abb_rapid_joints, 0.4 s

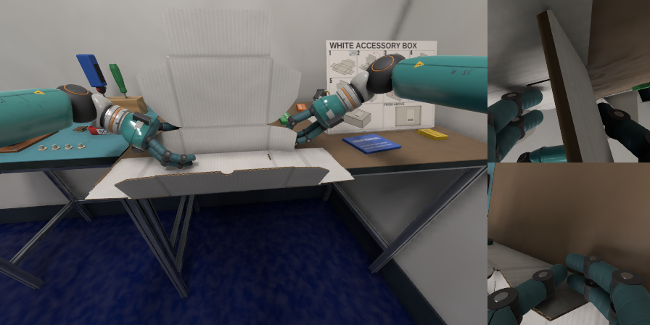R joints 52 45 -33 68 -84 62 -87, 599 -179 837, 25 68 -69, 21 -73 -65, 0, tips 0 -10 145, 12 5 147, -12 5 147. L joints 55 32 -29 54 -74 73 -13, 566 87 834, 1 -87 -50, 95 -14 27, 52, tips 0 35 145, 12 -34 146, -12 -34 147. Torso joints 473. Base. Head -6 35. Camera 194 -9 1042, 82 -8 -57, -10 -99 0
T_ROB_R: MoveAbsJ [52.4,44.7,-33.4,67.5,-83.6,61.9,-86.9], vmax, fine, tool0;
T_ROB_R: g_MoveTo 0.0;
T_ROB_R: Set_thumb [0.0,-10.0,144.9];
T_ROB_R: Set_index [11.5,5.3,147.0];
T_ROB_R: Set_middle [-11.5,5.3,146.9];
T_ROB_L: MoveAbsJ [54.6,31.9,-29.3,54.0,-73.7,73.3,-13.3], vmax, fine, tool0;
T_ROB_L: g_MoveTo 51.8;
T_ROB_L: Set_thumb [0.0,34.9,145.4];
T_ROB_L: Set_index [11.5,-34.2,146.4];
T_ROB_L: Set_middle [-11.5,-33.8,146.8];
Set_torso [472.7];
Set_base [0.0,0.0,0.0];
Set_head [-5.9,35.0];

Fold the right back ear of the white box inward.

T_ROB_R: MoveAbsJ [47.9,53.1,-41.1,96.7,-109.9,53.0,-55.1], vmax, fine, tool0;
T_ROB_R: Set_thumb [0.0,4.2,138.9];
T_ROB_R: Set_index [11.5,-7.1,142.0];
T_ROB_R: Set_middle [-11.5,-6.4,141.9];
T_ROB_L: MoveAbsJ [54.0,31.6,-29.4,53.8,-74.4,72.3,-14.1], vmax, fine, tool0;
T_ROB_L: g_MoveTo 47.5;
T_ROB_L: Set_thumb [0.0,29.1,144.5];
T_ROB_L: Set_index [11.5,-34.5,147.7];
T_ROB_L: Set_middle [-11.5,-34.1,146.9];
Set_torso [471.9];
Set_base [0.1,-0.1,0.0];
